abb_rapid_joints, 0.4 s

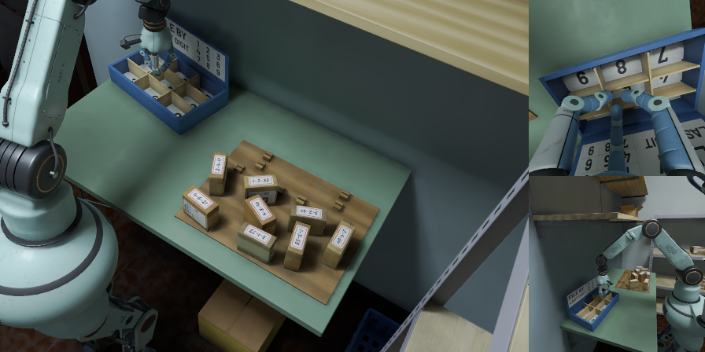R joints -13 33 92 2 49 -22, 527 134 140, 1 5 -100, 83 55 4, 15, tips 0 -15 147, 14 8 147, -13 8 147. Torso joints 310. Base. Camera -302 -671 1047, 57 28 -78, 53 -85 8
MoveAbsJ [-12.9,32.6,91.8,2.3,49.2,-22.4], vmax, fine, tool0;
g_MoveTo 14.9;
Set_thumb [0.0,-15.4,146.5];
Set_index [13.7,7.6,146.5];
Set_middle [-13.3,7.5,146.9];
Set_torso [310.1];
Set_base [0.0,0.0,0.0];

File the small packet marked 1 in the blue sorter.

MoveAbsJ [-6.2,21.2,108.1,2.0,45.1,-46.3], vmax, fine, tool0;
g_MoveTo 15.1;
Set_thumb [0.0,-15.3,146.1];
Set_index [13.8,7.9,146.4];
Set_middle [-13.2,7.3,146.9];
